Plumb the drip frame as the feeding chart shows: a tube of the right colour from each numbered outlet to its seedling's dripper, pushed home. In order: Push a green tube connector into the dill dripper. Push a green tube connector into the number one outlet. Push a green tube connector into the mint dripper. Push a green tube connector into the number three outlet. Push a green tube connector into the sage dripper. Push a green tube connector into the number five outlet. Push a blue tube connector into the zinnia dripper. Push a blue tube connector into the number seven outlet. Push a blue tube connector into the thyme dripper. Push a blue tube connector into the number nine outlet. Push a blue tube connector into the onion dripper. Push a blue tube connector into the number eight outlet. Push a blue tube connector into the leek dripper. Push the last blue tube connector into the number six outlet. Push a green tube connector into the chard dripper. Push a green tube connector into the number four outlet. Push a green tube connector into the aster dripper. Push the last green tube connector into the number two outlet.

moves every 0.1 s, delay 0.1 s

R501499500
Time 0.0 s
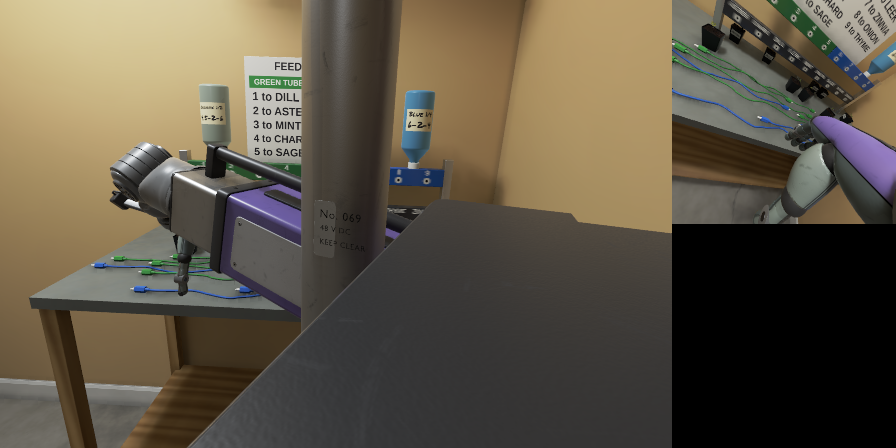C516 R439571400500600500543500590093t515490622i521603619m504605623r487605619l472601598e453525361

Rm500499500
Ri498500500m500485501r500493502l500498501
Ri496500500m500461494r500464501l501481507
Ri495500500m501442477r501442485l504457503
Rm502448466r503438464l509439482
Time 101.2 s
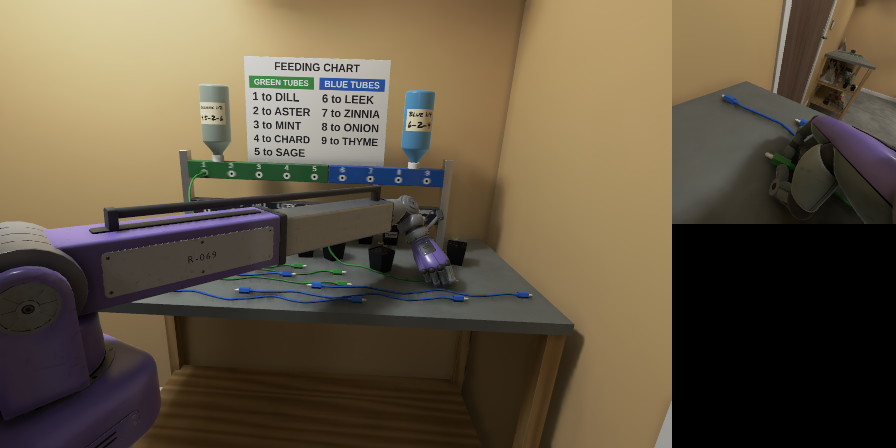C516 R573602462543590505512500401000t518535604i519558603m507533578r492529570l484530561e527557469

Rm500499496r500500496l501500504
hold
hold
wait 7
R497492499
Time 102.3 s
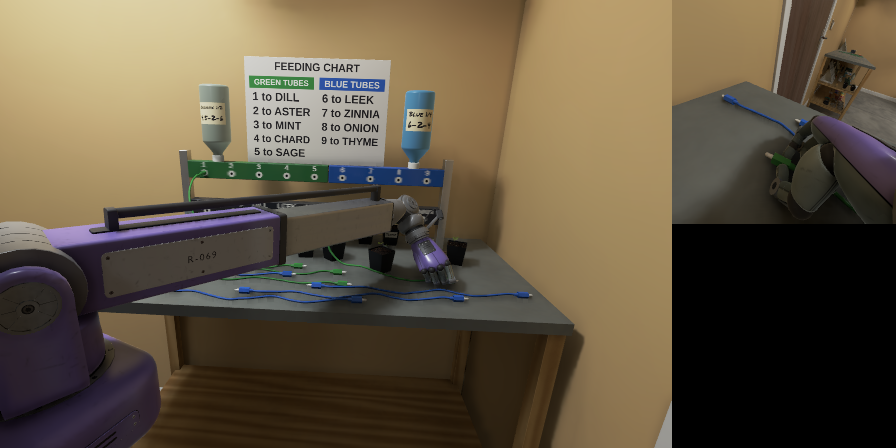C516 R573602462543590505512500401000t518536605i519558603m507531573r493529568l483529562e527557469

R494482501501500499500
R488470504501498499500
R481463507502496499500
R475457510502495500500
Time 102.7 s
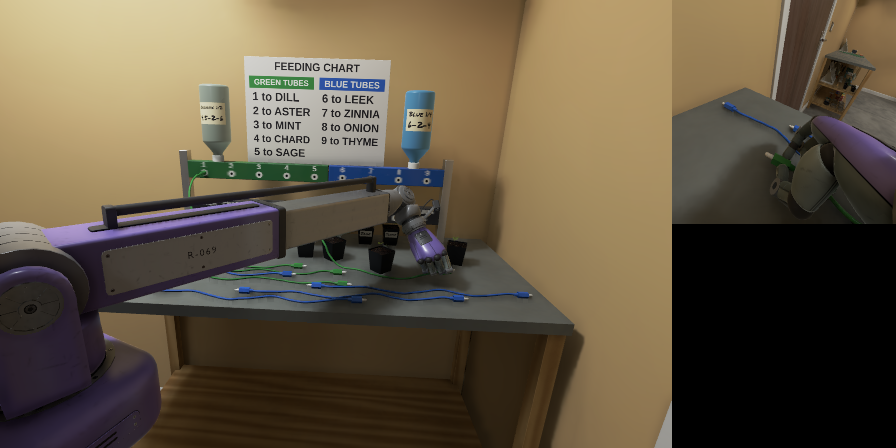C516 R568591464544589508515502401000t518536605i519557603m507531572r493529568l483529562e521548469

R470456511502494501500
R467456513502492501500
R465457514502491501500
R464460515502490501500
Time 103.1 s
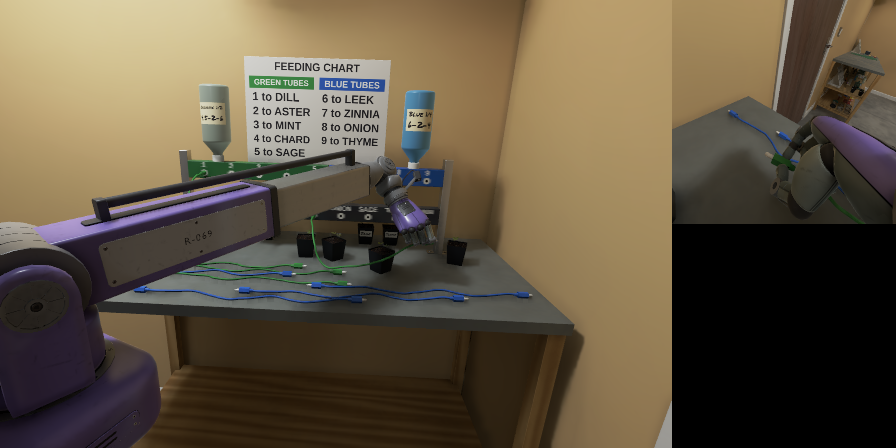C516 R556575469542590514524504403000t518536605i519557603m507531572r493529568l483529562e511535469

R462462514503489501500
R460464514503488502500
R458466515502487502500
R457471515501486502500
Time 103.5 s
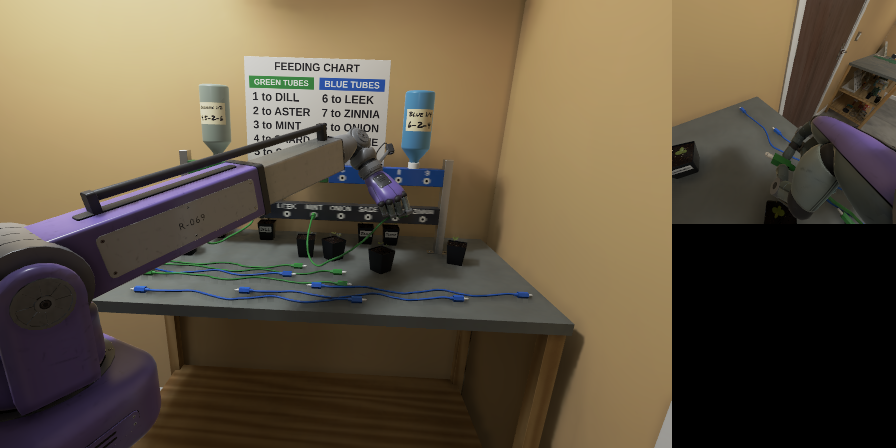C516 R539559475537590524540508409000t518536605i519557603m507531572r493529568l483529562e494520468

R453474515501484502500
R452479514502483503500
R450483513502482503500
R449486513501481503500
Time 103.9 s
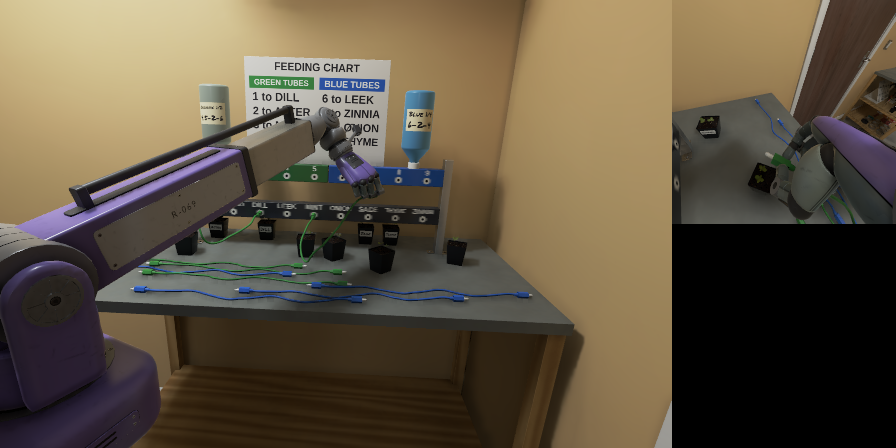C516 R518549482527590533560511421000t518536605i519557603m507531572r493529568l483529562e475510465

R448489513501481503500
R448492513501481504500
R448494512501481504500
R448495512501481503500
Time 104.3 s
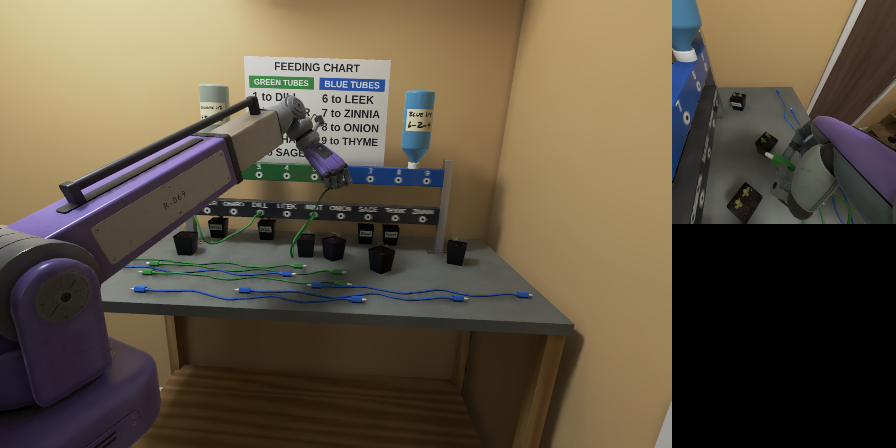C516 R495545487513591540579515441000t518536605i519557603m507531572r493529568l483529562e457506460

R448496512501481503500
R447496512501481504500
R448496512501482504500
R448497514500482504500
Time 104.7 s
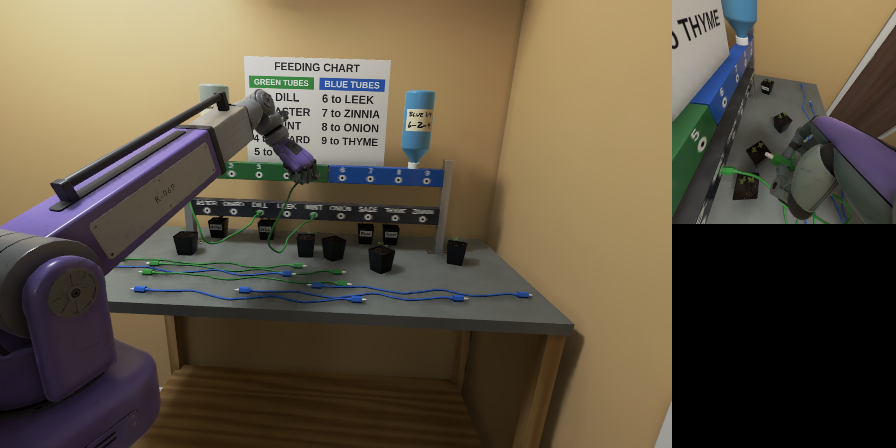C516 R472544492498591542592519464000t518536605i519557603m507531572r493529568l483529562e441504456

R448498516500482504500
R449499519500482504500
R452501522500483504500
R460502524500486504500
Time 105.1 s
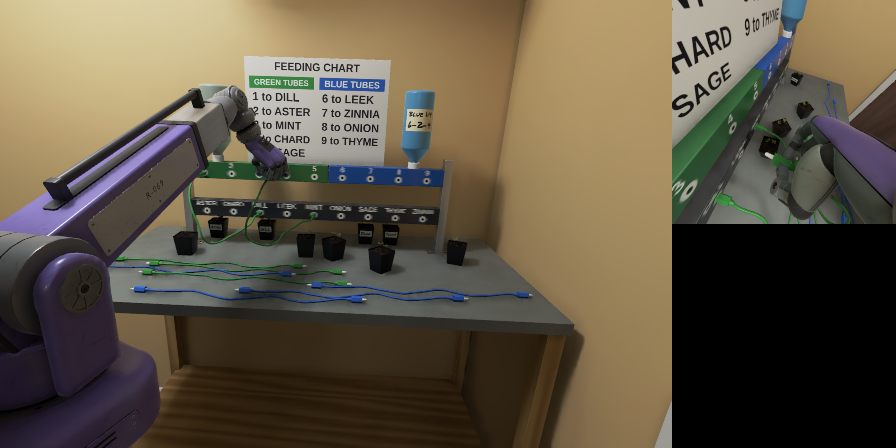C516 R449543499483591539597523489000t518536605i519557603m507531572r493529568l483529562e427502456

R471503524500490503500
R484503519500495502500
R493503513
R498501507501499501500
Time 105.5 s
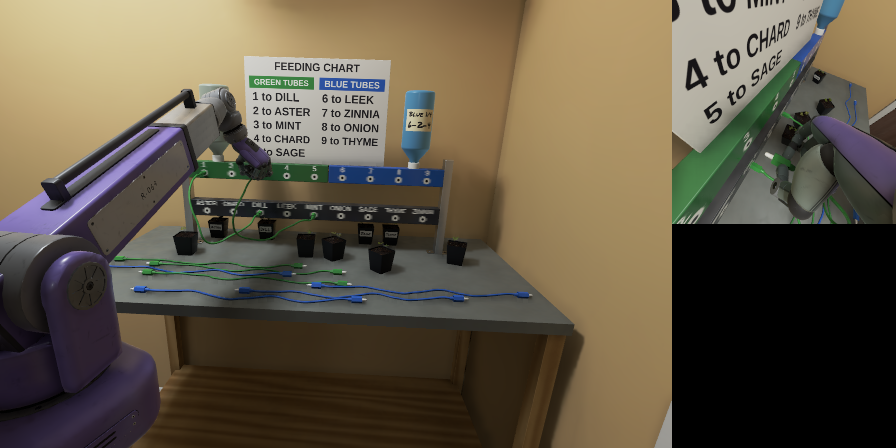C516 R437545508476590536597525500000t518536605i519557603m507531572r493529568l483529562e419503462

R500500502
hold
hold
hold
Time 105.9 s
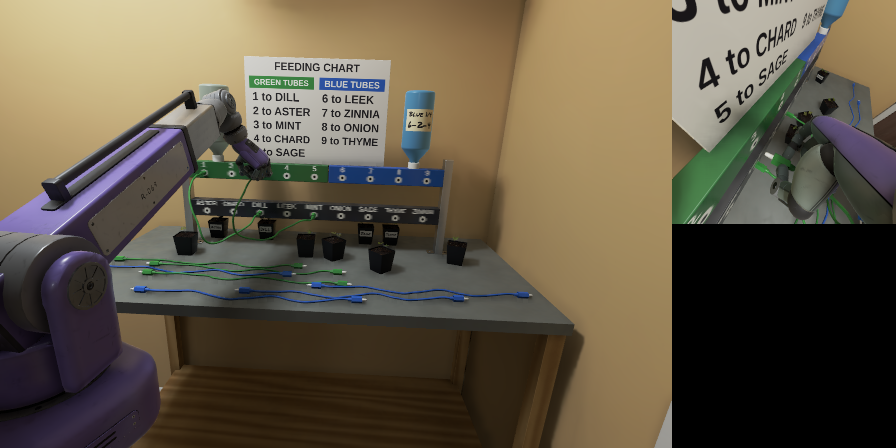C516 R437545509475590536597526501000t518536605i519557603m507531572r493529568l483529562e419503464

hold
hold
R502499499
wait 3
R501498500499501500500
R502498502498501500500
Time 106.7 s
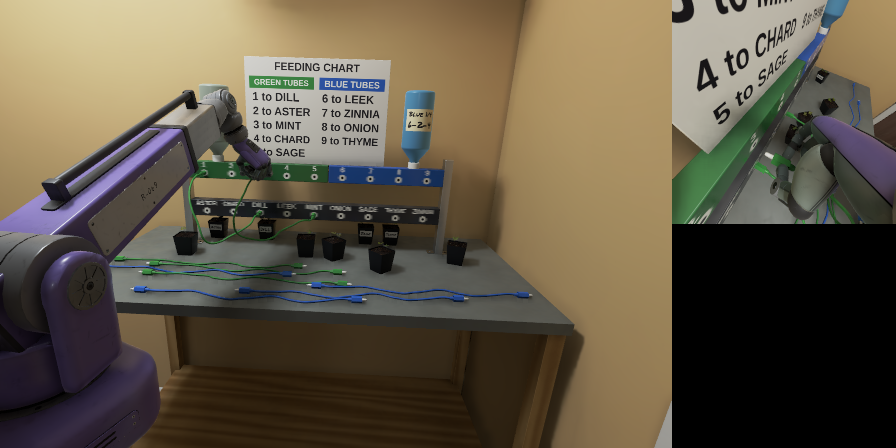C516 R437545509475590536597526501000t518536605i519557603m507531572r493529568l483529562e419503464

R502499504497501500500
R502499505497501500500
R502498505497502500500
R502498505497502500500
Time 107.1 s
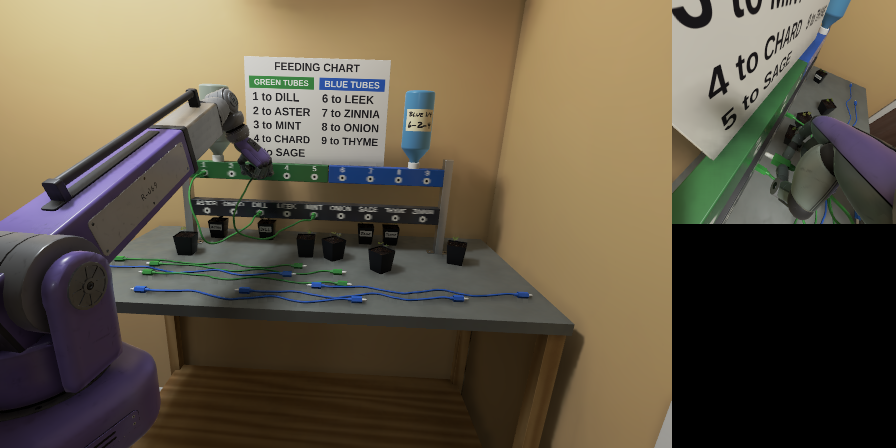C516 R437545511476591533597526498000t518536605i519557603m507531572r493529568l483529562e419502468

R502499505497501500500
R501499504
R501499503
R501498502
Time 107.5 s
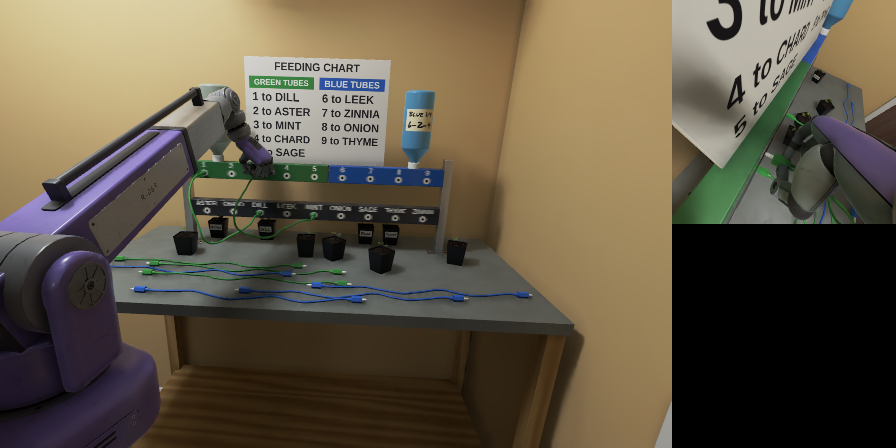C516 R438545514477593530597526496000t518536605i519557603m507531572r493529568l483529562e419501473

R501498503
R501499503
R501500503
hold
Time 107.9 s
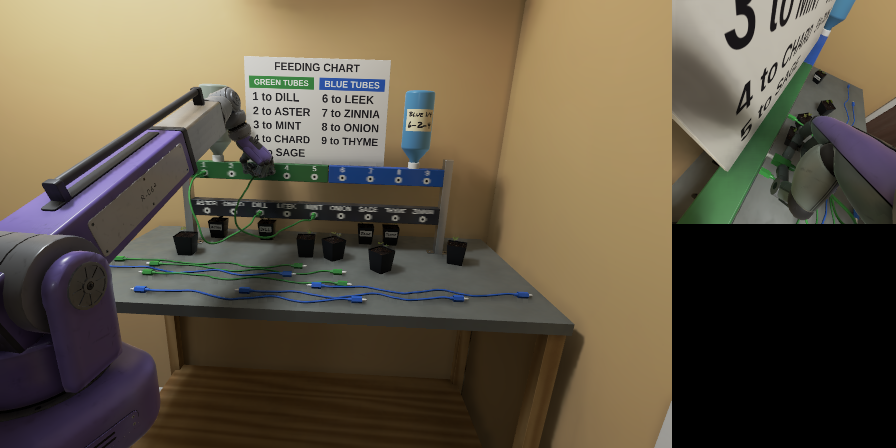C516 R438545515477592530597526496000t517536605i519557603m507531572r493529568l483529562e420501474

hold
R501499499
hold
hold
hold
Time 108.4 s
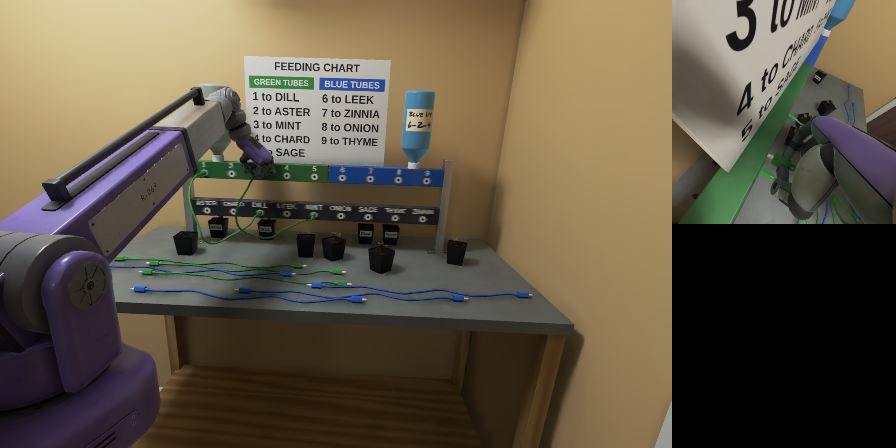C516 R438545515477592530597526496000t517536605i519557603m507531572r493529568l483529562e420501474

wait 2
R500500500
R499500502
R498500504
R498500506
R498500507
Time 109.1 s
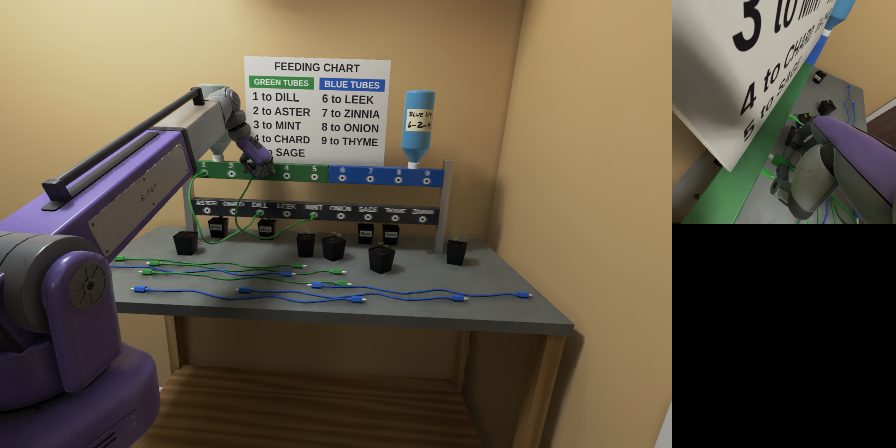C516 R438545516477592530597526496000t517536605i519557603m507531572r493529568l483529562e419501475

R499501508
R499501509
R498501510
R498501509
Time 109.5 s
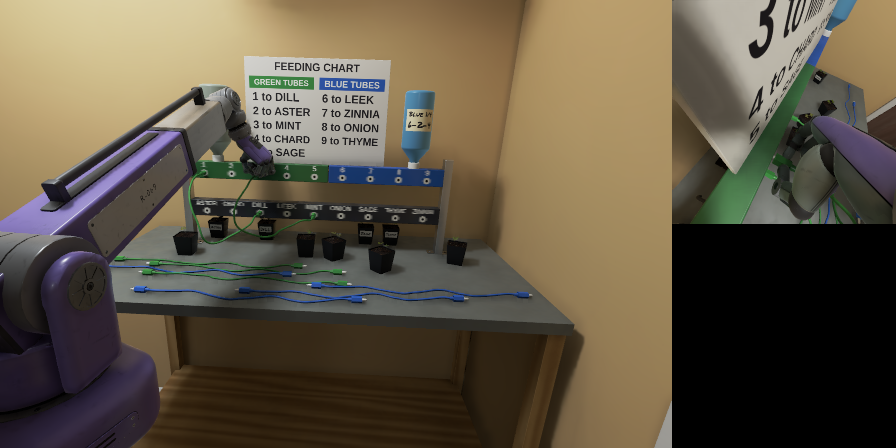C516 R438545517477592531597526495000t516537605i519557603m507531572r493529568l483529562e419501476

hold
hold
hold
hold
R499500502t502510494i502490494r500500499l500500501
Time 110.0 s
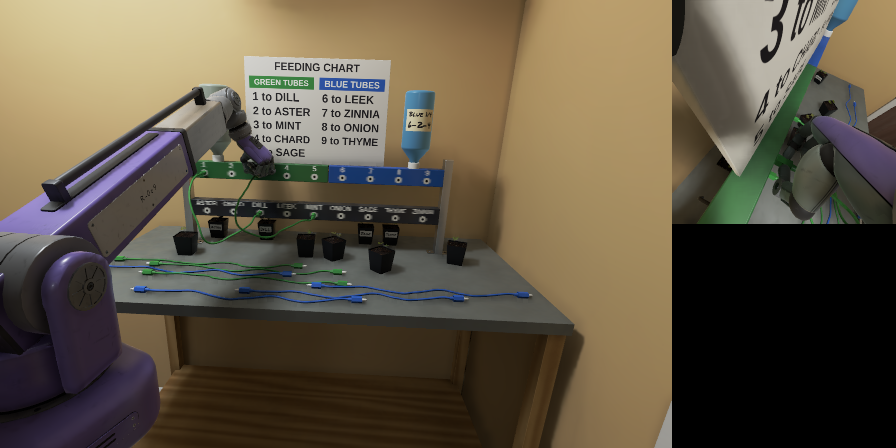C516 R438545518477592531597526495000t515537605i519558603m507531572r493529568l483529562e419501477

R500500498500500501500t501500500i500499500r500500501l501500500
R500499498t500499500i500501500r499500500l501500500
R500499498r500500499l501500500
R501498498t499499499i500501500r500500499
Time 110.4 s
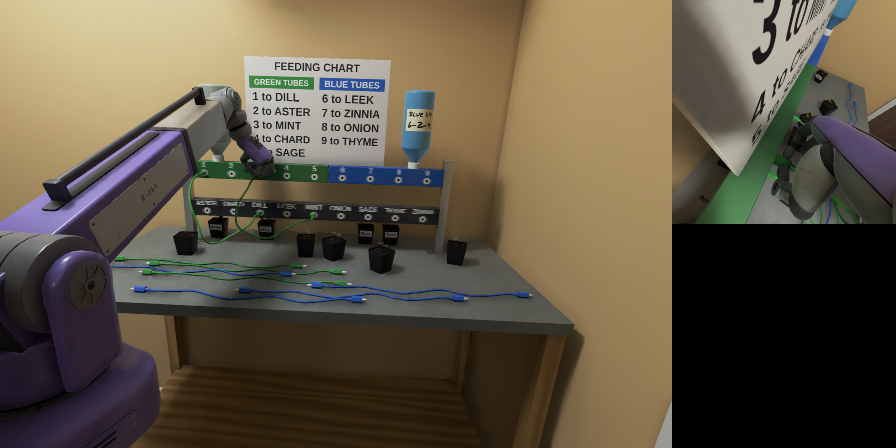C516 R438545517476592531596527495000t516536605i519560603m507531572r493529568l483529562e419501476

R502495498t500498500
R502491496t499494501i499504501m500500501r500500501
R503489495t501492500i499507502m500500505r499500503l500501503
Rt501494499m500503509r499500505l500502505
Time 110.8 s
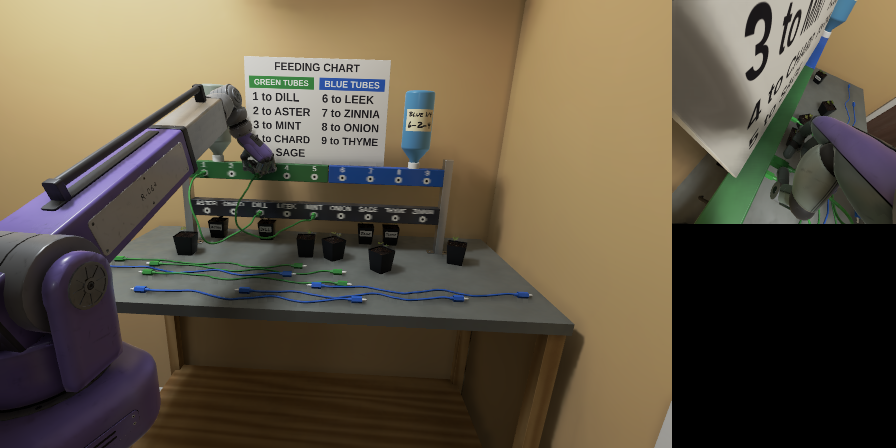C516 R438542516476592531596526495000t515532605i518562604m507531573r493529568l483529562e420499476

R501497498t502498499m500503507r499500503
Rm500502506r499501503
Rm500501503r499501503l501501502
R501499497500501500500m500501503l501501502
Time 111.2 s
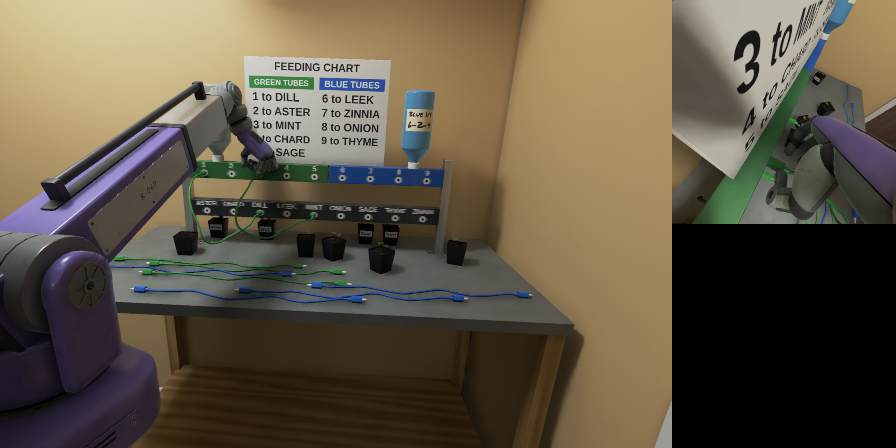C516 R438541516476592531596526495007t517528604i518567605m507534581r492529573l482530566e420498475

R504495491500503500500m500501503r500501503l501501502
R508491484500506500500m500501503r500501502l500501502
R512490479501510499500m500501503r500501502l500501502
R516493476501513498500l500501502
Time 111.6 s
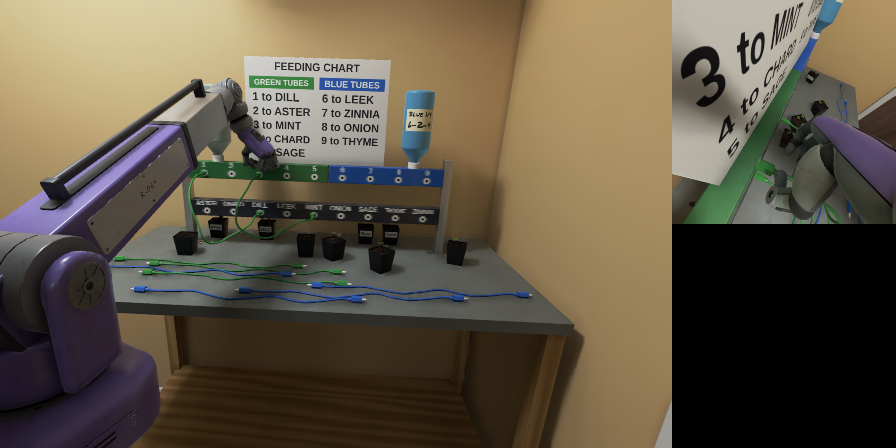C516 R441539512478592532596526489008t517528604i518567605m507535585r492531577l482531568e421496473

R520498475501516498500m499501502l500501502
R521502477501518497500
R522505479501518497500
R523508480500518497500m500501500
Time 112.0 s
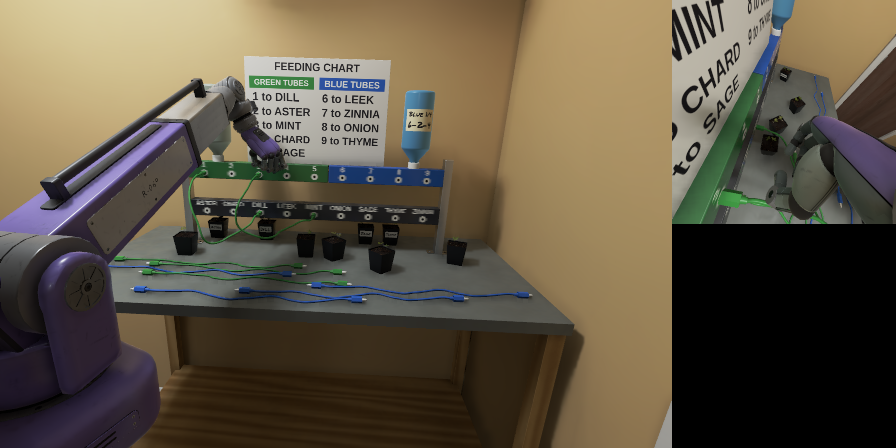C516 R450539503490592538591523467008t517528604i518567605m506536587r491531578l482532570e424497467

R524512479500518497500
R525515478501518497500
R525518476501518497500
R525522474500519497500
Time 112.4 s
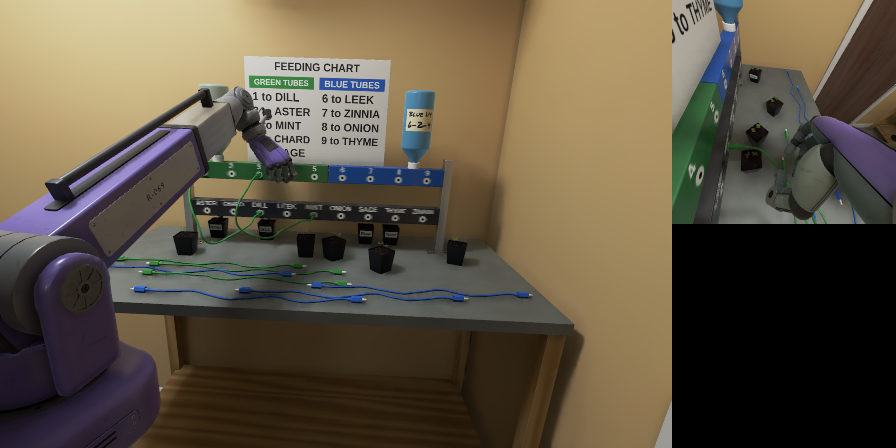C516 R460544494504591540581521445009t517528604i518567605m506536587r491531578l481532570e428502464

R524525475500519497500
R522527478500518497500
R520528481499518496500
R519527483498518497500
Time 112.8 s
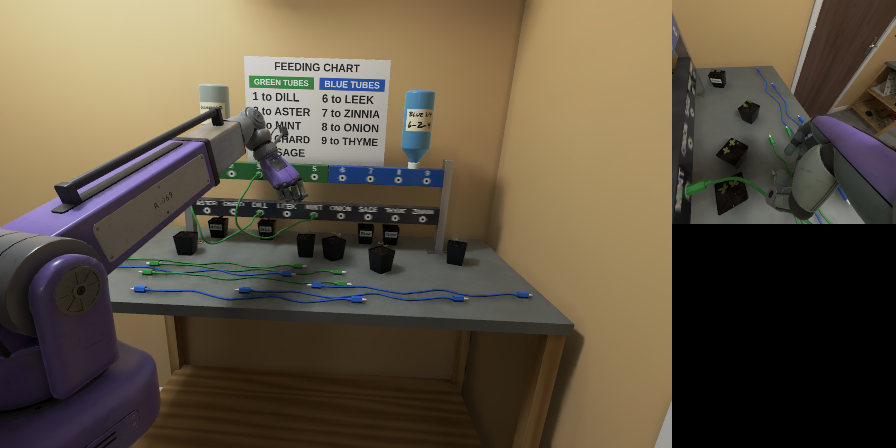C516 R472557484521591537561517423009t517528604i518567605m506536587r491531578l481532570e436515462

R519527485498518497500
R518527486498518497500
R517526486498518497500
R518527486498518497500
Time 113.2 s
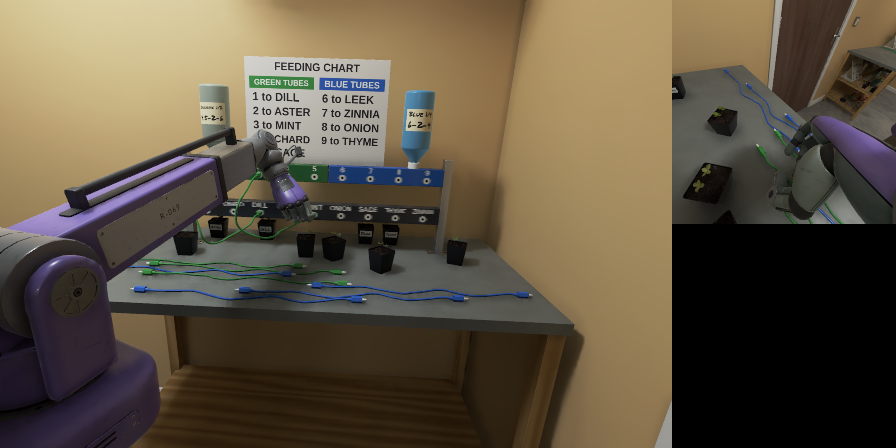C516 R479568479532590529542514410009t517528604i518567605m506536587r491531578l481532570e440523464

R517528487497518498500
R517528488497518498500
R517526490498516499500
R515523491498513499500
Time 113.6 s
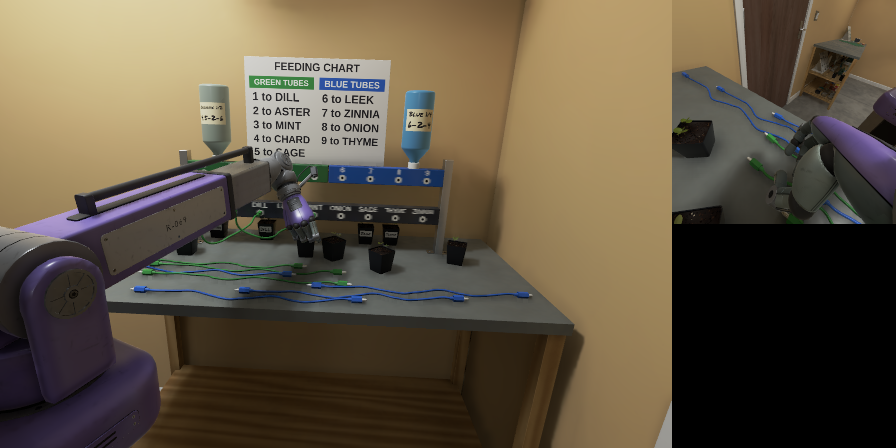C516 R487580474541590516518509402009t517528604i518567605m506536587r491531578l481532570e449535468

R512519493498510500500
R509514495499507500500
R506508497
R502502498
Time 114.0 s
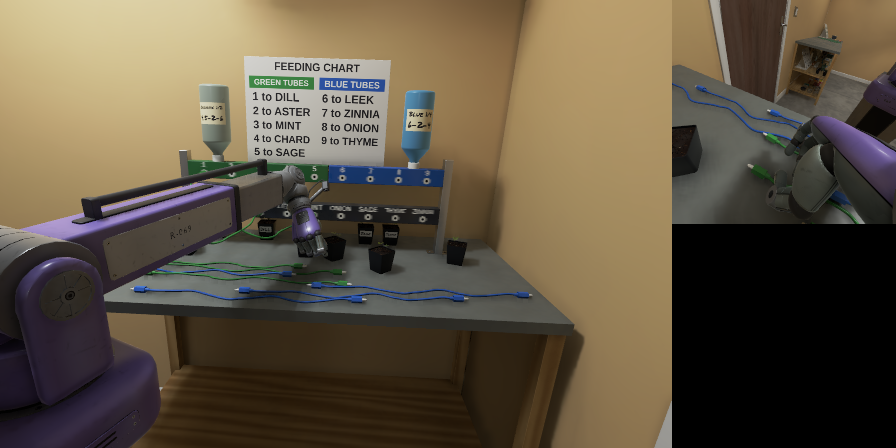C516 R492588471543590508504507400009t517528604i518567605m506536587r491531578l481532570e456543471

hold
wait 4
R499499499
hold
hold
